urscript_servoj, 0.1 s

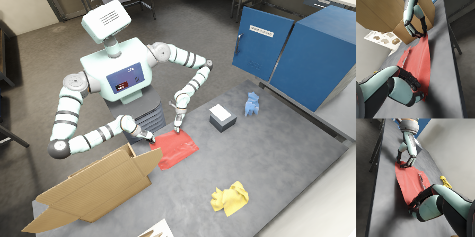R joints 70 50 -94 134 43 -70 92, 325 -47 43, 0 0 -100, 71 70 0, 0, tips 13 36 103, 18 47 104, 3 48 104. L joints 28 62 -57 133 48 -61 49, 331 142 11, 2 -1 -100, -70 72 -2, 10, tips 13 -30 103, 18 -52 104, 3 -53 104. Torso joints 295. Base. Camera 884 -138 925, -54 28 -79, 54 84 -7
servoj([1.2200, 0.8669, -1.6348, 2.3310, 0.7463, -1.2204, 1.6083]) # right
rq_move(255) # right
set_thumb([0.013, 0.036, 0.103]) # right
set_index([0.018, 0.047, 0.104]) # right
set_middle([0.003, 0.048, 0.104]) # right
servoj([0.4865, 1.0776, -0.9896, 2.3159, 0.8305, -1.0642, 0.8475]) # left
rq_move(223) # left
set_thumb([0.013, -0.030, 0.103]) # left
set_index([0.018, -0.052, 0.104]) # left
set_middle([0.003, -0.053, 0.104]) # left
set_torso([0.295])
set_base([0.000, 0.000, 0.0000])

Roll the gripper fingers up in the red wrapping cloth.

set_thumb([0.013, 0.037, 0.102]) # right
set_index([0.018, 0.046, 0.104]) # right
set_middle([0.003, 0.047, 0.104]) # right
servoj([0.4863, 1.0751, -0.9916, 2.3103, 0.8298, -1.0623, 0.8453]) # left
set_thumb([0.013, -0.034, 0.103]) # left
set_index([0.018, -0.051, 0.104]) # left
set_middle([0.003, -0.052, 0.104]) # left
